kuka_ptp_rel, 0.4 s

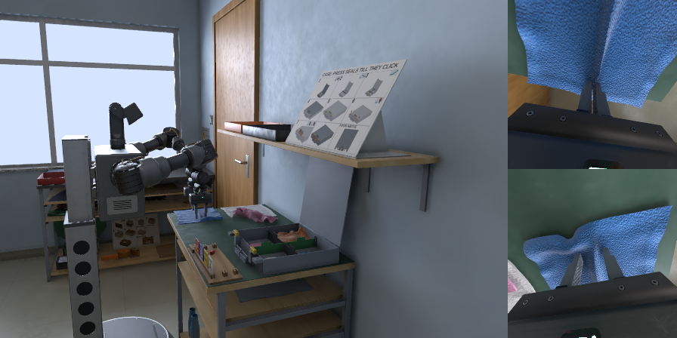R joints 103 -20 -113 79 -66 17 104, 449 119 802, 0 0 -100, -100 6 0, 38. L joints 109 38 -124 119 -64 3 -106, 457 280 801, 0 0 -100, -100 5 0, 5. Torso joints 616. Base. Camera -53 -1699 1381, 40 90 -17, 91 -40 1

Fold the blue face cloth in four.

R: PTP_REL {A1 -0.55, A2 -0.18, A3 -0.32, A4 -0.29, A5 0.17, A6 -0.35, A7 -0.09}
L: PTP_REL {A1 -0.03, A2 -0.01, A3 -0.01, A4 -0.10, A5 0.02, A6 0.03, A7 -0.08}
L: GRIP(6.4)
